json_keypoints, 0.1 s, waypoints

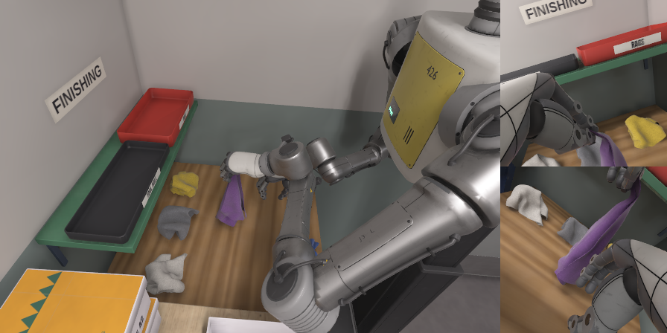R 382 -108 153, 8 0 -100, 100 0 8, 40, tips 14 23 134, 25 79 135, 7 79 136, -11 79 131. L 522 -65 288, 34 -36 -87, -94 -7 -33, 0, tips 18 -46 135, 27 -53 136, 6 -51 136, -11 -52 131. Base. Camera 437 574 885, 3 -75 -66, -100 -8 4
{"right": {"points": [371.8, -107.8, 272.7, 352.2, -107.5, 150.6, 411.7, -107.6, 155.7], "thumb": [14.0, 22.9, 134.1], "index": [25.0, 78.7, 135.3], "middle": [6.6, 78.8, 135.5], "ring": [-11.4, 79.2, 131.3]}, "left": {"points": [481.3, -21.5, 392.5, 512.2, -65.5, 284.8, 531.0, -64.0, 291.4], "thumb": [17.7, -45.7, 134.8], "index": [26.7, -53.5, 135.5], "middle": [6.5, -51.2, 135.6], "ring": [-11.0, -51.7, 131.4]}, "base": [0.0, 0.0, 0.000]}

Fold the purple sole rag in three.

{"right": {"points": [371.8, -108.5, 272.6, 352.1, -108.2, 150.5, 411.7, -108.3, 155.6], "thumb": [13.8, 22.6, 134.2], "index": [24.9, 78.8, 135.3], "middle": [6.6, 78.5, 135.6], "ring": [-11.4, 78.9, 131.3]}, "left": {"points": [487.5, -6.2, 375.9, 515.7, -49.3, 267.0, 534.6, -48.4, 273.4], "thumb": [19.4, -65.6, 127.2], "index": [22.5, -42.2, 130.8], "middle": [6.1, -46.9, 133.6]}, "base": [0.1, 0.0, 0.000]}
